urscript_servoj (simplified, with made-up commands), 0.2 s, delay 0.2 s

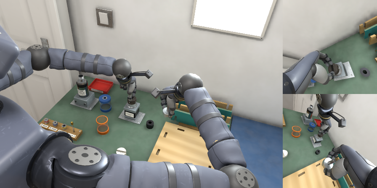R joints 68 60 -64 107 81 -63 1, 540 -219 200, 0 0 -100, 72 69 0, 33, tips 15 22 124, 24 70 125, 6 70 125, -10 43 56, -22 42 50. L joints 82 9 -92 76 53 -84 92, 615 -8 123, -10 -6 -99, -93 -36 12, 23, tips 15 -31 123, 24 -68 125, 6 -70 124, -10 -43 56, -22 -41 51. Torso joints 726. Base. Camera -116 -455 849, 68 37 -64, 49 -87 2
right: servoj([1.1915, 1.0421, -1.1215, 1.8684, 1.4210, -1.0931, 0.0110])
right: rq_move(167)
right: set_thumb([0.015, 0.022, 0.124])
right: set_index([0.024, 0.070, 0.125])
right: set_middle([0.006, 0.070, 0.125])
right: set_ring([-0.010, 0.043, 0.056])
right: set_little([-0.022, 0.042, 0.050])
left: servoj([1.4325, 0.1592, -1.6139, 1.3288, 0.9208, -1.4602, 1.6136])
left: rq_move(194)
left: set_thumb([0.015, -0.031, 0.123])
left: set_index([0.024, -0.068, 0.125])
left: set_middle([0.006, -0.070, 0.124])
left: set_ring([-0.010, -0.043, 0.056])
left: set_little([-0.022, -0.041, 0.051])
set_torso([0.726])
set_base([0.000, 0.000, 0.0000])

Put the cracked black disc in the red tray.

right: servoj([1.1921, 1.0411, -1.1214, 1.8670, 1.4215, -1.0939, 0.0105])
right: rq_move(207)
right: set_thumb([0.016, 0.045, 0.118])
right: set_index([0.022, 0.058, 0.122])
right: set_middle([0.006, 0.059, 0.121])
right: set_ring([-0.011, 0.043, 0.056])
left: servoj([1.4308, 0.1576, -1.6143, 1.3188, 0.9208, -1.4544, 1.6065])
left: rq_move(233)
left: set_thumb([0.016, -0.035, 0.122])
left: set_index([0.023, -0.067, 0.124])
left: set_middle([0.006, -0.069, 0.124])
left: set_ring([-0.010, -0.042, 0.058])
left: set_little([-0.022, -0.041, 0.052])
set_base([0.000, 0.000, -0.0004])
